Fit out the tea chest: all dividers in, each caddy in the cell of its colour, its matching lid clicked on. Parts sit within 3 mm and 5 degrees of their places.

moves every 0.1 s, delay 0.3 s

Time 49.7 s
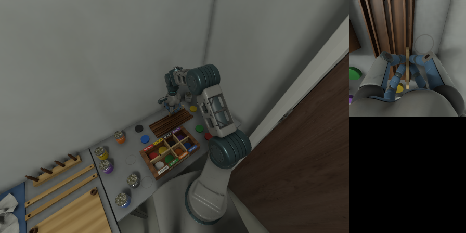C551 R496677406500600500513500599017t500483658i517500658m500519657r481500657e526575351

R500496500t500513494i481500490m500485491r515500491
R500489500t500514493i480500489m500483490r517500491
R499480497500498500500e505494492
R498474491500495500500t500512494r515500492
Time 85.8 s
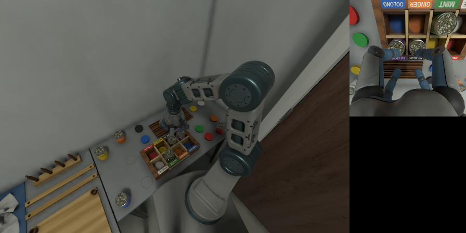C551 R500658356498600503401498512061t500460657i540500658m500540658r460500657e545552314

R517502551503500501500
R517502551503500502500
R517501551503500502500
R516501551503500502500
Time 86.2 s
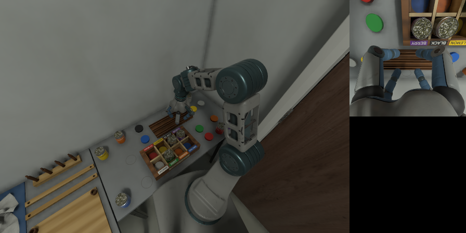C551 R506657378495600506401495512061t500460657i540500658m500540658r460500657e544555323

R516501552504500502500e504519528
R516501552
R517501551503501502500
R516502551503500502500
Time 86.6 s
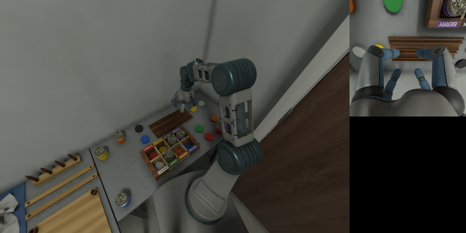C551 R513658400492599509401491512062t500459657i541500658m500540658r460500657e544561335

R517502551504500502500
R516502548
R513504543503500501500
R510506534503500501500
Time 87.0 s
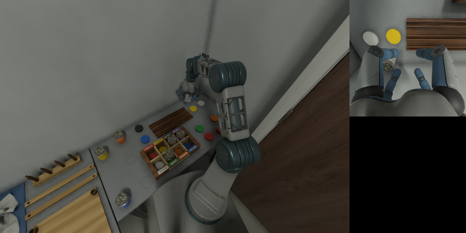C551 R519658421490599512401488512062t500459657i541500658m500540658r460500657e545570349

R507508522
R504508512
R501507505
hold
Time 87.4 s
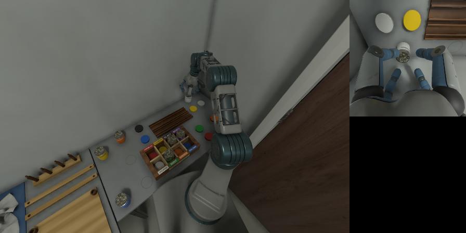C551 R525660439488598515402486511062t500459657i541500658m500540658r460500657e545580361

R500501500
hold
hold
hold
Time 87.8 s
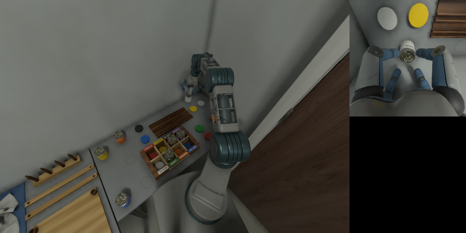C551 R525663443488598516402486511062t500459657i541500658m500540658r460500657e545583363

R500505500
R500510501
R500517501
R500519501
R500518500
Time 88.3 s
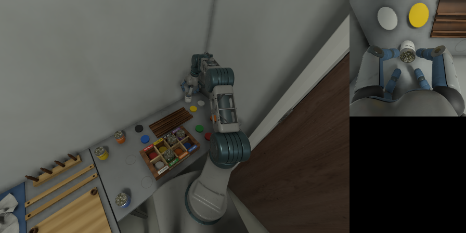C551 R525663443488598516402486511062t500459657i541500658m500540658r460500657e545583363

R500513500t500505500i494500500m500494500r505500500
R500508500
R500504500i494500500r505500500
Rt500505500i494500500m500494500r505500500
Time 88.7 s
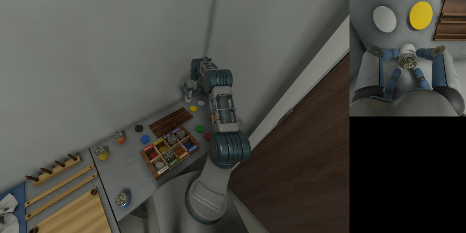C551 R525670443488598516402486511062t500459657i541500658m500540658r460500657e545586365

Rt500505500i494500500m500494500r505500500
Rt500505500i494500500m500494500r505500500
Rt500503499i495500498m500494498r505500498
Rt500508497i485500494m500485494r514500495
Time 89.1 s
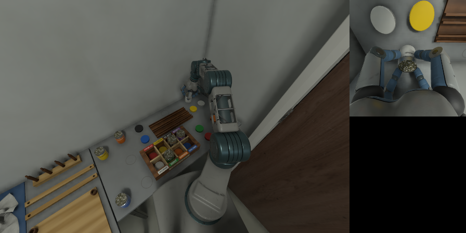C551 R525673443488598516402486511050t500465657i535500658m500534658r465500657e545587365

R499496499t500514494i477500489m500476489r523500490
R498489497t500516493i475500488m500474488r525500489
R496481489m500475488
R492476477i476500489
R488476465e503470470
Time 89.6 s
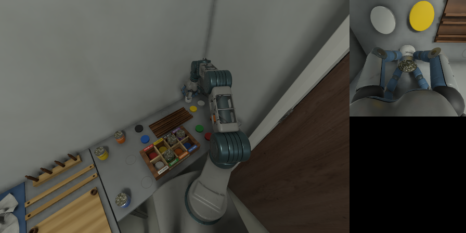C551 R525672443488598516402486511045t500467657i532500658m500532658r467500657e545587365

R484480455500499501500
R482485450
R481488449
R480489449
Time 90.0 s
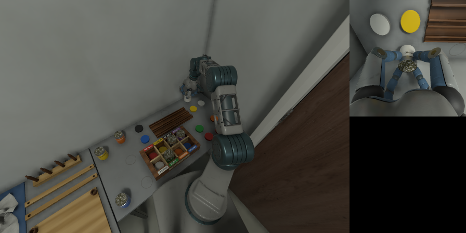C551 R522664434488598517402486511045t500468657i531500657m500531658r468500657e545577357

R481490448
R482490448
R481490449
R481490449499500500500
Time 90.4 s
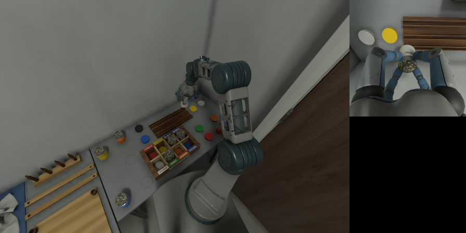C551 R515658413487598517402485510045t500468657i531500657m500531658r468500657e546565341

R481490448
R481490449
R481490449
R480490449
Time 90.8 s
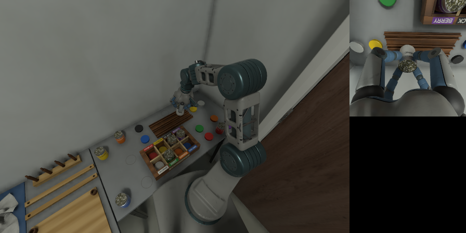C551 R508654392487598517402485510045t500468657i531500657m500531658r468500657e547556325

R480490449
R481490449
R481490449
R481490448
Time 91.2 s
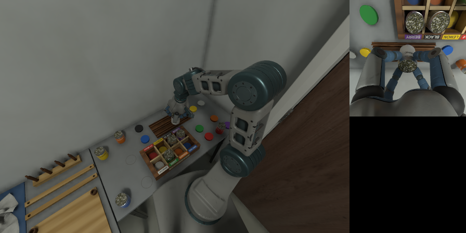C551 R501650370487598517402485511045t500468657i531500657m500531658r468500657e550551311

R480491448e509499487
R481492449
R481494448
R480499449
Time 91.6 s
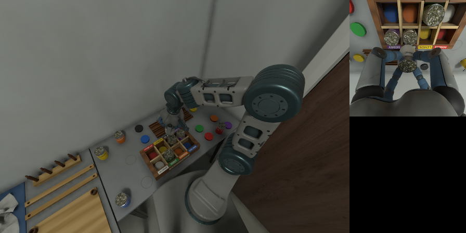C551 R493646348487598517402485510045t500468657i531500657m500531658r468500657e556549302

R480506450e491500510
R483515455
R487524467
R493527480
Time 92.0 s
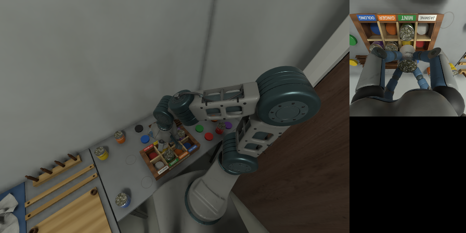C551 R486644326487598517402485511045t500468657i531500657m500531658r468500657e558549300

R497524490
R499517497
R499510500
R500505501
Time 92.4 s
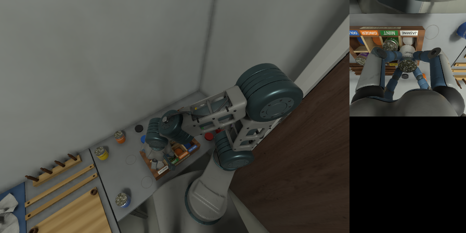C551 R481652312487598517402485511044t500468657i531500657m500531658r468500657e549549303

hold
hold
hold
R501503499
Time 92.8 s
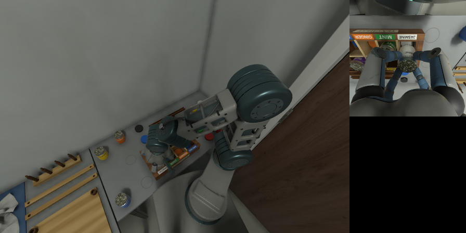C551 R481658311487598516402485510044t500468657i531500657m500531658r468500657e546549303

R502507498
R501515499
R500522500
R500523500
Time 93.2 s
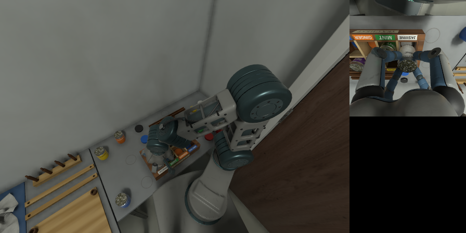C551 R481659311487598516402485510044t500468657i531500657m500531658r468500657e545549303

R501520500
R500514500
R500509500t500511496i482500493m499481492r518500493
Rt500504499i494500498m500493498r506500498
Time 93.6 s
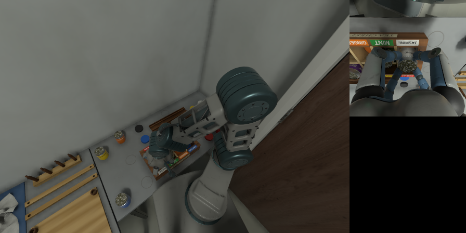C551 R481667311487598516402485511044t500468657i531500657m500531658r468500657e539550302

Rt500499500i501500500m500501500r499500500
Rt500497500i503500500m500503500r497500500
Rt500495500i505500500m500505500r495500500
Rt500493500i507500500m500508499r494500500
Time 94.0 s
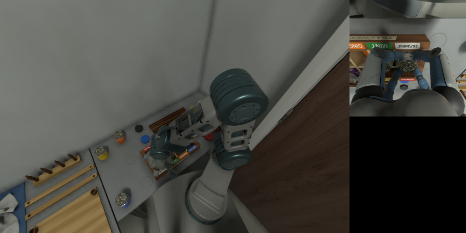C551 R481670311487598516402485510046t500467657i532500658m500532658r467500657e536551302

Rt500496501m500506500
Rt500497501i505500500
R500497499t500498501i504500500m500501500r499500500
R499491499i503500500
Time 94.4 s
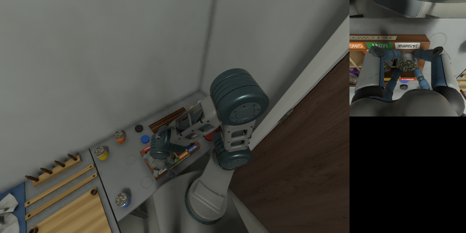C551 R481670311487598516402485510058t500462657i536500657m500538658r462500657e536551302

R495482496t500499500i501500500
R490474490499500499500i499500500
R482473481497500498500t500501500
R473478472496500497500e484499507
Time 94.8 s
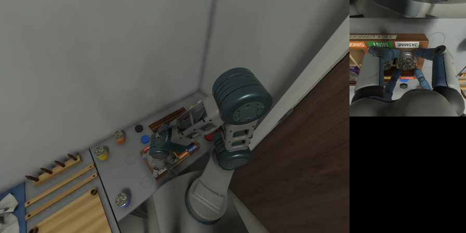C551 R481668310487598516402485510062t500459658i541500657m500540658r460500658e537551302

R467486466496500497500t500500499e468500509
R463494464496500496500e458501506
R464498464496500496500t500499500e454503499
R464501463495500497500
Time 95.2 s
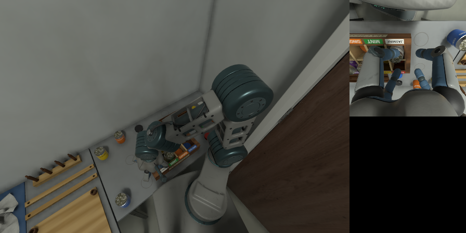C551 R472658301490599512401488511061t500460658i540500657m500540658r460500658e537550304

R464503463495500497500
R465504463495500497500
R468506466496500497500
R472509472496500498500
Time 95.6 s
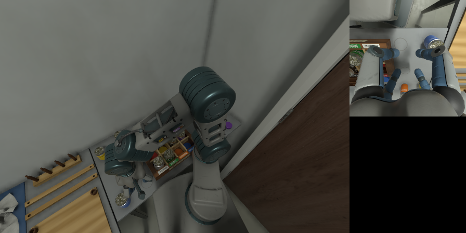C551 R458657285495600506401495512062t500459658i540500657m500540658r460500658e519551303

R480512480497500499500
R489513489498500500500
R496511495
R498507499
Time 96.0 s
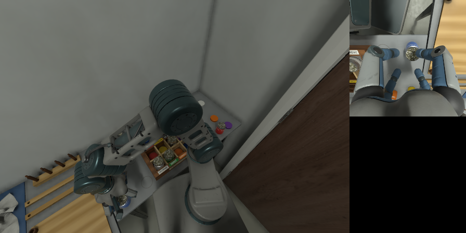C551 R446660271500600501401500512062t500459658i540500657m500540658r460500658e503555297

R499504500
hold
R501500500
hold
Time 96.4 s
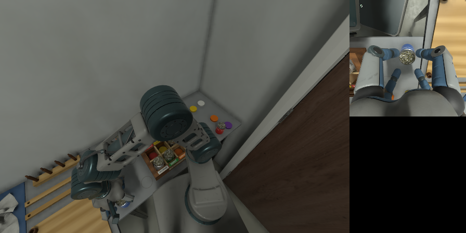C551 R444664269500600500401500512062t500459658i540500657m500540658r460500658e497558295

hold
R500504500
R501510500
R501516500
R501519500
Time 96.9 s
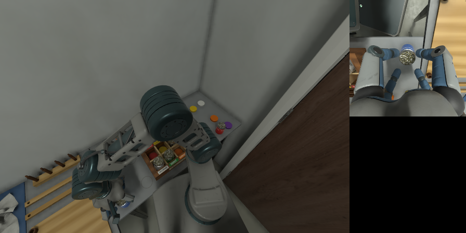C551 R444664269500600500401500512062t500459658i540500657m500540658r460500658e497558295

R500517501
R500513501t500505500i495500500m500495500r505500500
R500508500
R500504499t500505500i495500500m500495500r505500500
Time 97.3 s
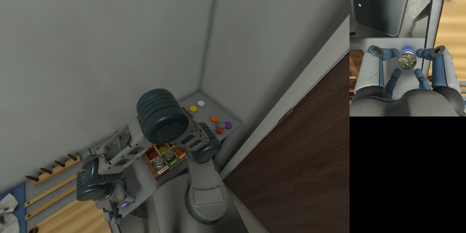C551 R444670269500600500401500512062t500459658i540500657m500540658r460500658e495559294

Rt500505500i495500500m500495500r505500500
Rt500505500i495500500m500495500r505500500
Rt500506500i495500500m500495500r505500500
Rt500503499i496500499m500496499r504500499
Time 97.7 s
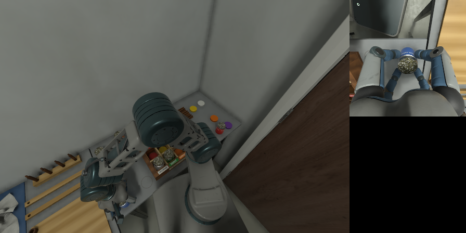C551 R444674269500600500401500512053t500464658i536500657m500536658r464500657e493561293

Rt500509496i487500495m500486495r514500495
R500496501t500515493i478500490m500477490r522500490
R501488501t500517493i475500489m500475489r525500489
R504477504
R510466509t500515494m500476489
